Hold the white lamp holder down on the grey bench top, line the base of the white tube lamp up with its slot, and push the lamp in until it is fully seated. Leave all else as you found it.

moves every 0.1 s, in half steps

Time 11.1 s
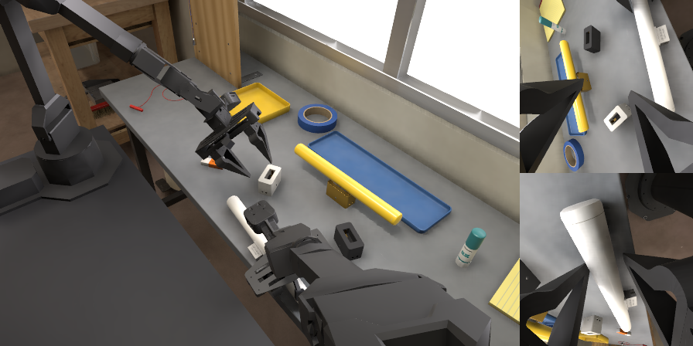C543 R512667354500595531414515452042 L500635398565573480425566500056

hold
R500488515505502503460
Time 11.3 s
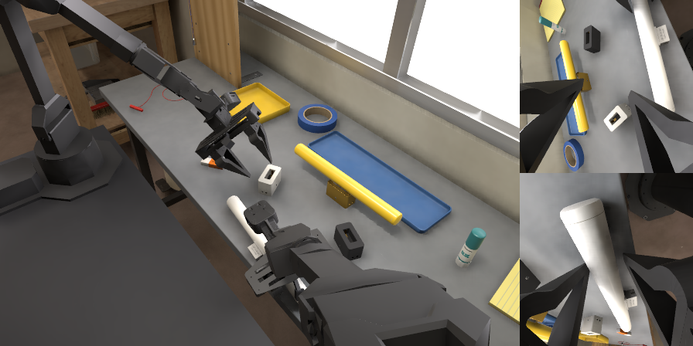C543 R512667354500595531414515452041 L500635398565573480425566500056

R500488515505502503460
R499488513504500501471
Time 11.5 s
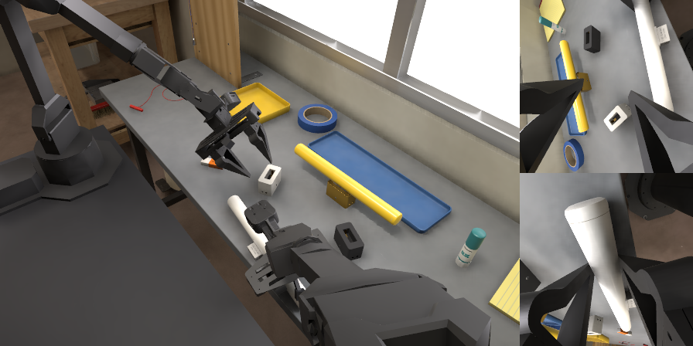C543 R512667354499595531413515452029 L500635398565573480425566500056

R499488513504500501500
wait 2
R501456525512496499500 L511490503507514504500
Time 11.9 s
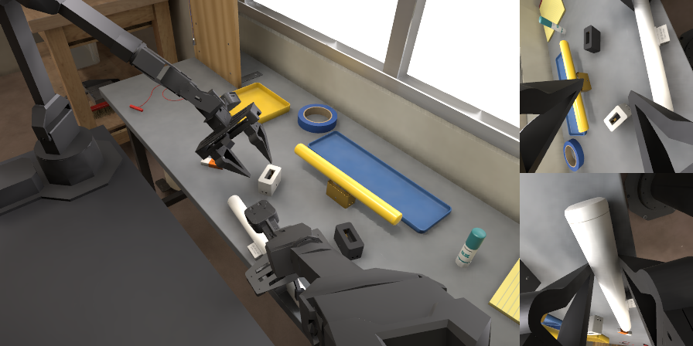C543 R512667354499595531413515452029 L499636397565573480425566500056

R502426537522492496500 L515496508516528512500
R507406554531486491500 L519498517522542519500
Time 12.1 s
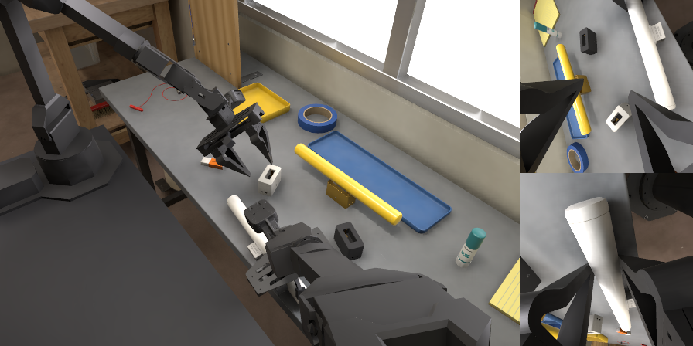C543 R513666355500595532415517451029 L500636398560577478423563509056

R510392574542480486500 L519500522523552525500
R516390593555472481500 L517498524524560527500
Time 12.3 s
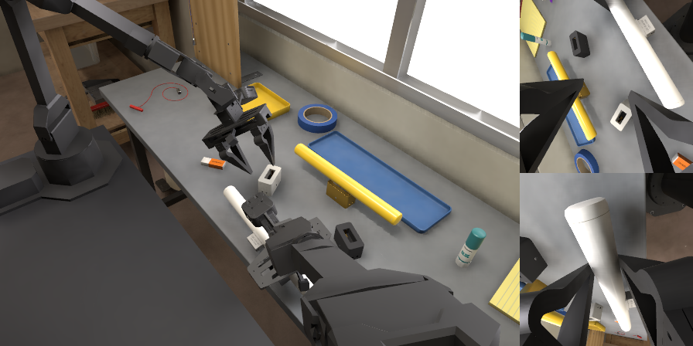C543 R514662359502592539418525448029 L501636399551582475421556525056

R521396606562462476500 L518496526522568527500
R524418614563456474500 L516494527518572528500
